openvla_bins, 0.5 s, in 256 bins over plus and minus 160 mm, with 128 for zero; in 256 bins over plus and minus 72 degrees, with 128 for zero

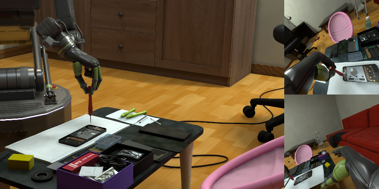R -568 -84 1221, 84 45 30, 31 6 -95, 96, tips 15 -12 123, 21 106 124, 4 106 125, -13 107 122, -28 104 102. L -167 -15 1414, 9 97 23, -99 7 8, 0, tips 13 -41 124, 24 -56 126, 6 -54 125, -11 -43 56, -22 -42 51. Camera 796, 2 -96 -28

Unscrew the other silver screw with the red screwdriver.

128 128 128 128 128 128 255 128 128 128 128 128 128 128 128 128 128 128 128 128 128 128 146 131 123 127 213 154 0 128 128 128 128 128 128 128 128 128 128 128 128 128 128 128
